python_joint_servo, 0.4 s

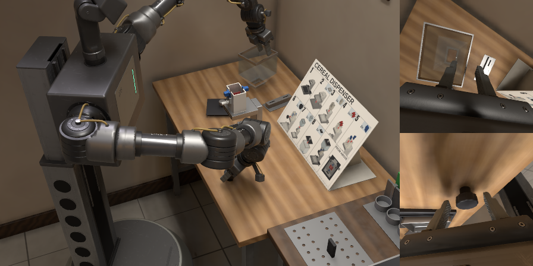R joints 83 -5 -113 67 -58 33 18, 444 62 33, -45 27 -85, -52 -86 0, 68. L joints 121 64 -131 87 -70 -5 -23, 532 620 208, 24 25 -94, 74 -68 1, 39. Torso joints 672. Base. Camera 597 -1283 1342, -14 76 -64, 99 14 -5
right.servo_j([1.446, -0.084, -1.974, 1.170, -1.004, 0.570, 0.307])
right.gripper.move(0.068)
left.servo_j([2.120, 1.122, -2.288, 1.518, -1.229, -0.081, -0.395])
left.gripper.move(0.039)
torso.move(0.672)
base.move(0.000, 0.000, 0.000)

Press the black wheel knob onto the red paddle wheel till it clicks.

right.servo_j([1.429, -0.086, -1.978, 1.159, -0.994, 0.566, 0.299])
right.gripper.move(0.028)
